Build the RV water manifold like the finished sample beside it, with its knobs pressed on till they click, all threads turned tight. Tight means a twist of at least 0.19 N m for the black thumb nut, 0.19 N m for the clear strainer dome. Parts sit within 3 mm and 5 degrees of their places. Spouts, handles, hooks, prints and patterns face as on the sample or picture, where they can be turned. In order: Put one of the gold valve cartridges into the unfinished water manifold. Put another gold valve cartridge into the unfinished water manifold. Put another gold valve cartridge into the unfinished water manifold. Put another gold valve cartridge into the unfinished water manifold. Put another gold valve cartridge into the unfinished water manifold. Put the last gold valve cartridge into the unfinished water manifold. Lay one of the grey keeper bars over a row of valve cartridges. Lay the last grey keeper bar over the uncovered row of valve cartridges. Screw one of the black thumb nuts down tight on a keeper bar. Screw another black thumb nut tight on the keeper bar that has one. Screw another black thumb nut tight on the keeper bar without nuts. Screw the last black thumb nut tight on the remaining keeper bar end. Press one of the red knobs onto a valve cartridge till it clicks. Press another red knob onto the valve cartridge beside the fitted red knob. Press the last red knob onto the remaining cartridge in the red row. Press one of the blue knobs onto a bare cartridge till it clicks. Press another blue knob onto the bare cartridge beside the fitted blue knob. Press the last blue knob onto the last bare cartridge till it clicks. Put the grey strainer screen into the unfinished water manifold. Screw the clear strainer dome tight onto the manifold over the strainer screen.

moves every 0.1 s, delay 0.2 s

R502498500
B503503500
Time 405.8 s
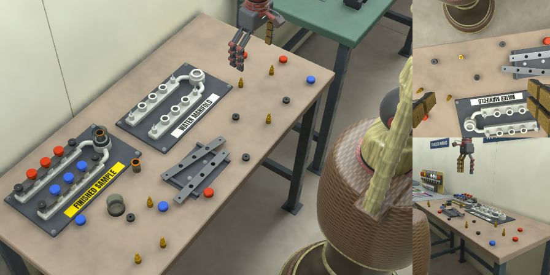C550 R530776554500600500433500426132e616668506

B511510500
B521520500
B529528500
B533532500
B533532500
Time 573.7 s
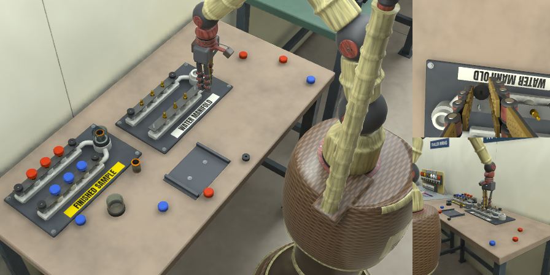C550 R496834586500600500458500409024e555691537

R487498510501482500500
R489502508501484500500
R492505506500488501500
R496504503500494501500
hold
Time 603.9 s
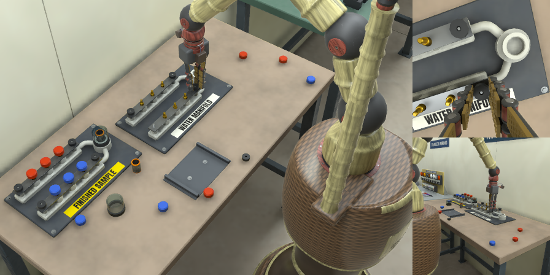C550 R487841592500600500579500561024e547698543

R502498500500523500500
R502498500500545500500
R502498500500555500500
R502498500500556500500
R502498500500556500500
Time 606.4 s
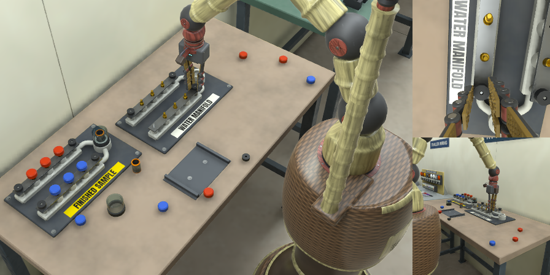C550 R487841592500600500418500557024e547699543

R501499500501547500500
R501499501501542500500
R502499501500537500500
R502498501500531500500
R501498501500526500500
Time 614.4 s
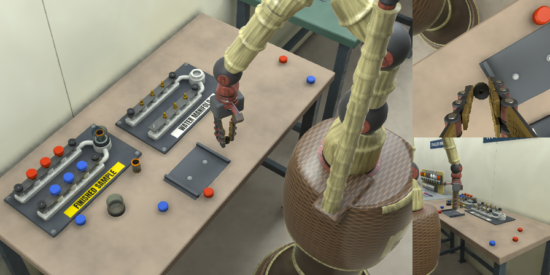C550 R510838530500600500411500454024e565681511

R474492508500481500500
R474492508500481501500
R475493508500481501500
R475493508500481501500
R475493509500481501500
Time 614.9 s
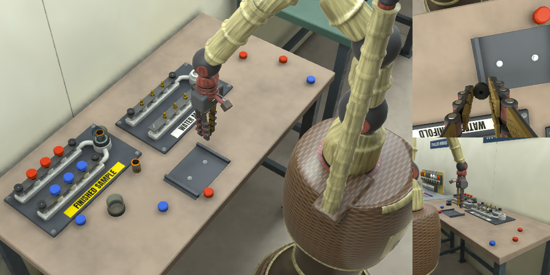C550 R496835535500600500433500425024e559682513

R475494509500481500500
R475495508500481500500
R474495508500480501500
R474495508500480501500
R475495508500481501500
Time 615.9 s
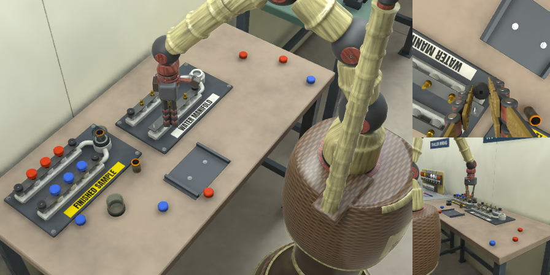C550 R467831543500600500499500400024e543690518

R475502508500482501500
R482506506500485501500
R488507504500490501500
R495504502500495501500
hold
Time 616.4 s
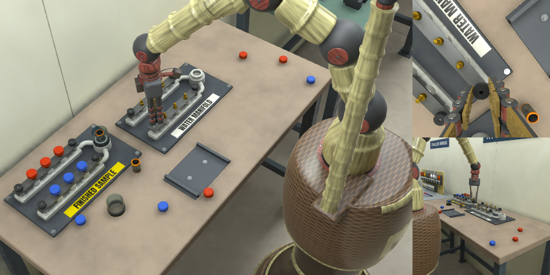C550 R455834547500600500530500405024e534697521

R502498500
hold
R501499500
R501503500
R501506499500501500500
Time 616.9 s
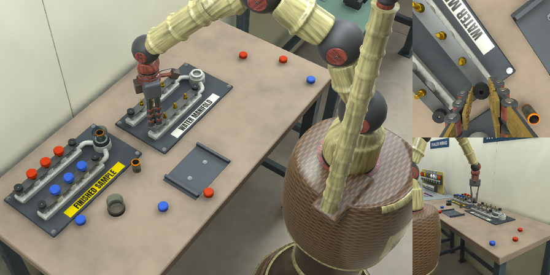C550 R454835548499600500532500405024e532698522

R502508499500508500500
R502507500500515500500
R502507500500518500500
R502508500500517500500
R502504500500511500500
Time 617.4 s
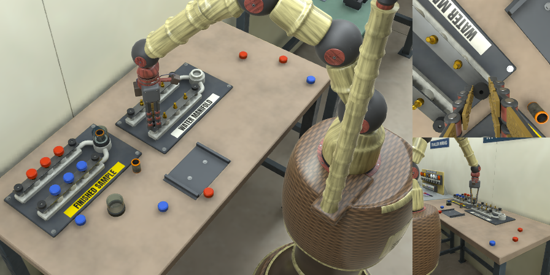C550 R454839548500600500518500402024e531700522

hold
R502502500500501500500
hold
hold
R502502500500522500500
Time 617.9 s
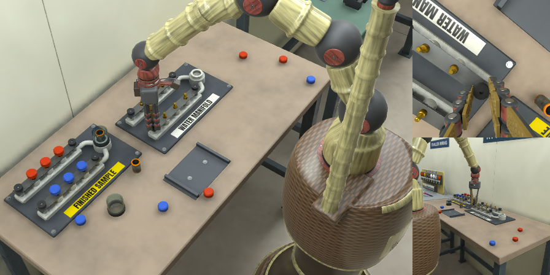C550 R454840548500600500505500400024e530701522

R502502500500544500500
R502502500500553500500
R502502500500554500500
R502502499500555500500
R502502499500555500500
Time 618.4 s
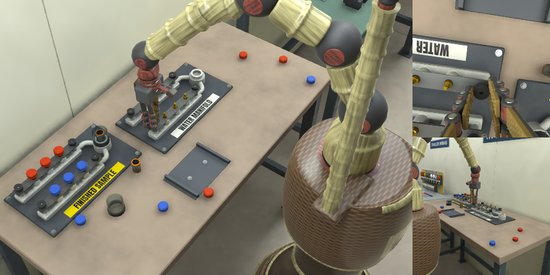C550 R454840548500600500448500415024e530701522

R502502499500554500500
R502502499500554500500
R502502499500554500500
R502502499500555500500
R502502499500555500500
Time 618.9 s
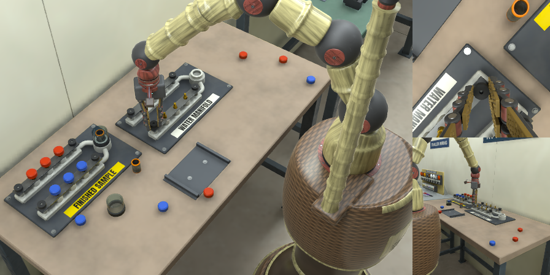C550 R454840548500600500400500497024e530701522

R502502499500555500500
R502502500500554500500
R501502500500554500500
R501502500500555500500
R501502500500553500510
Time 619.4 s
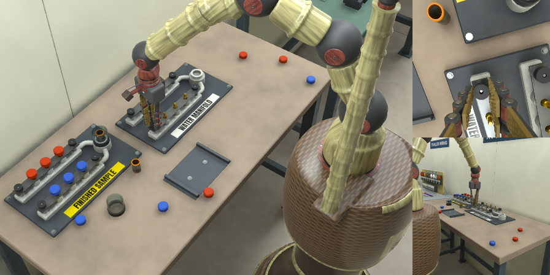C550 R454840548500600500442500581024e530701522

R501502500500540500500
R501502500500526500500
R502501500500513500500
hold
hold
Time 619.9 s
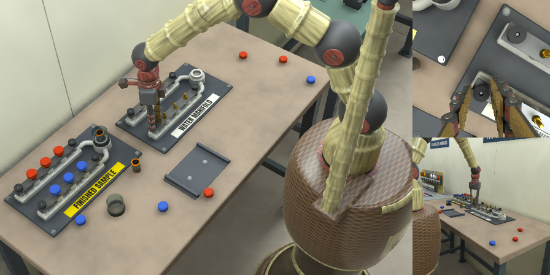C550 R453841548500600500510500600034e529702522

hold
hold
hold
R501498500500478500500
R501498500500455500500
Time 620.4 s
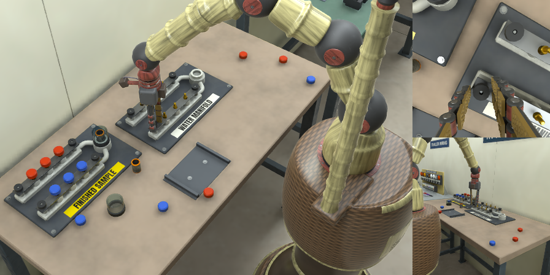C550 R454841548500600500511500599034e530701522

R502498500500445500500
R502498500500444500500
R502498500500444500500
R501498500499444500500
R501498500499444500500
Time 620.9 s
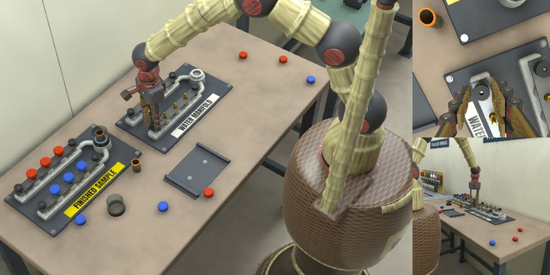C550 R454841548500600500435500576034e530701522

R501498500500444501500
R502498500500444501500
R502498500500445500500
R502498501500445500500
R501498500500444500500
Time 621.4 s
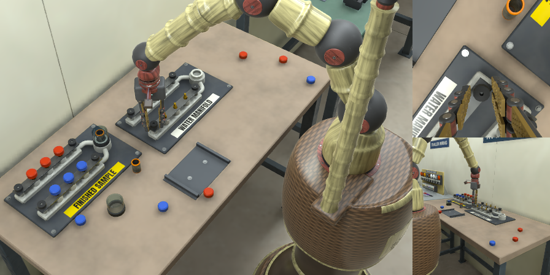C550 R454841547500600500401500484034e530701522

R501498500500444500500
R501498500500444500500
R502498500500444500500
R502498500500444500500
R502498500500444500500
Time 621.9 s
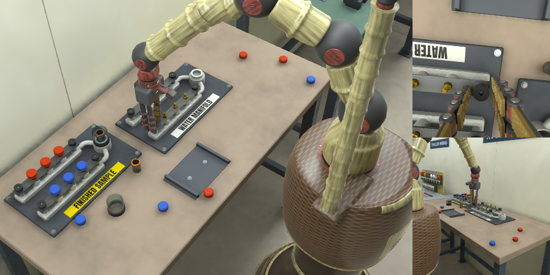C550 R454841548500600500462500408034e530701522

R501498500500445500500
R501498500500445500500
R501498500500444500500
R502498500499444500500
R502498500499444500500
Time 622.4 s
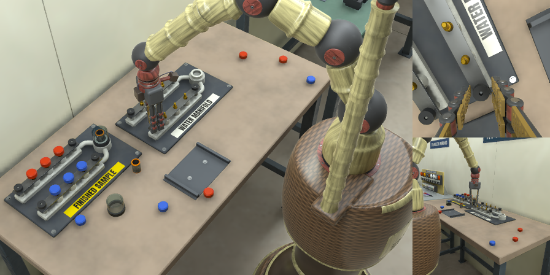C550 R454841548500600500558500419034e530701522

R501498500500444501500
R501498500500444501500
R502498500500445500500
R502498500500445500500
R501498500500444500500
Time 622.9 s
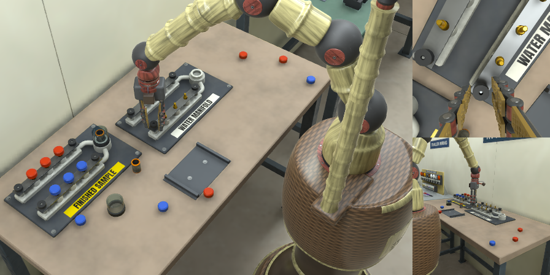C550 R454841548500600500600500507034e530701522

R501498500500446501466
R501498500500459501500
R502498500500474500500
R502498500500488500500
R502498500500496500500
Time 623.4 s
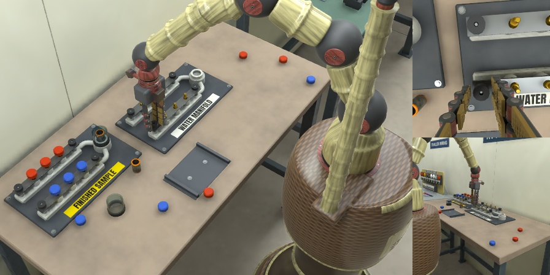C550 R454841548500600500558500581034e530701522

hold
hold
hold
hold
R502498500500523500500
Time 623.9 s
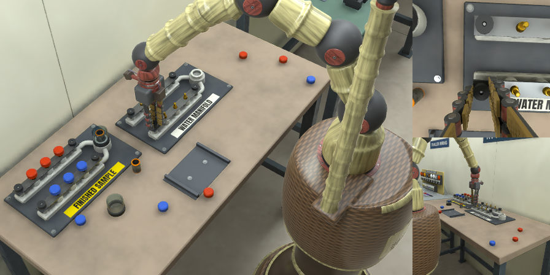C550 R454841548500600500552500585024e530701522

R502498500500545500500
R502498500500555500500
R502498500500556500500
R502498500500556500500
R502498500500556500500
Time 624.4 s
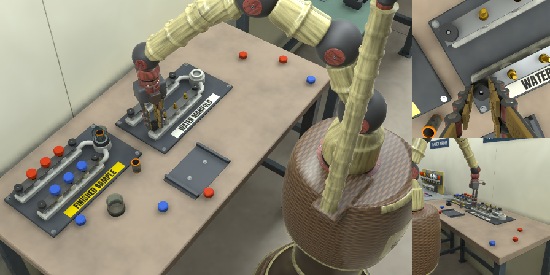C550 R454841547500600500592500539023e530701522

R502498500500556500500
R502498500500556500500
R502498500500555500500
R502498500500555500500
R503498500500556500500
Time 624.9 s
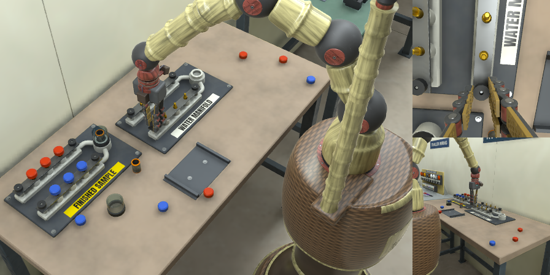C550 R454841548500600500581500442023e530701522

R503498500500556500500
R503498500500556500500
R503498500500556500500
R502498500500556500500
R502498500500556500500
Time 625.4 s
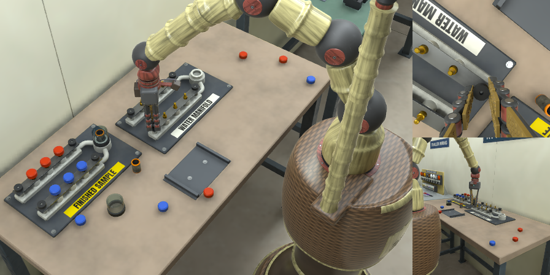C550 R454841548499600500493500400023e530701522

R502498500500556500500
R502498500500556499500
R502499500500556499500
R502499499500556500500
R502499499500556500500
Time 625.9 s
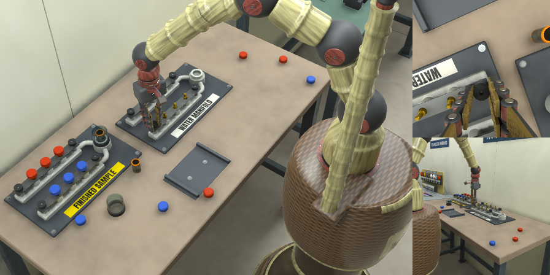C550 R454841548500600500411500454023e530701522

R502499500500556500500
R502499500500555500500
R502499500500555500500
R502499500500556500500
R502499500500556500500
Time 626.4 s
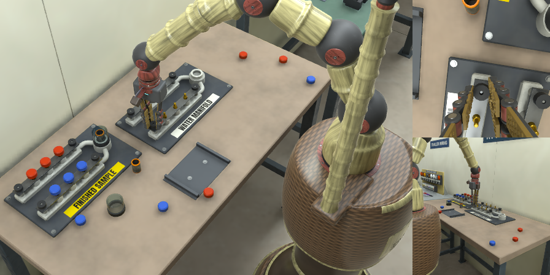C550 R454841548499600500414499551023e530701522

R502499500500556500500
R502499500500554500510
R502499500500541500500
R502499500500526500500
R502498500499513500500
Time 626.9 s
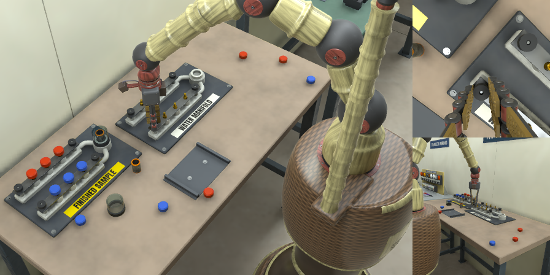C550 R454841548499600500495500600023e530701522

hold
R500497500500500500500
hold
hold
hold
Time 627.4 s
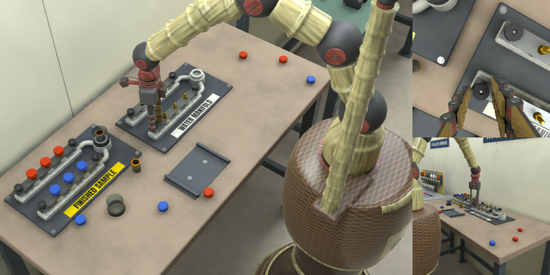C550 R454841548500600500511500599034e530702522

hold
R502498500500477500500
R502498500500455500500
R502498500500445500500
R501498500500444500500
R501498500500444500500
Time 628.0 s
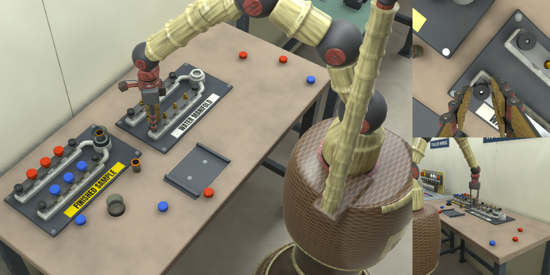C550 R454841548500600500480500598033e530702522

R502498500500444500500
R502498500499444500500
R502498500499445500500
R501498501500445501500
R501498501500444501500
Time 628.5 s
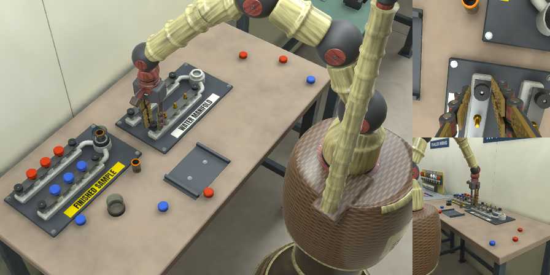C550 R454841547500600500406500534033e530702522

R502498500500444500500
R502498500500444500500
R501498500500444500500
R501498500500444500500
R501498500500444500500
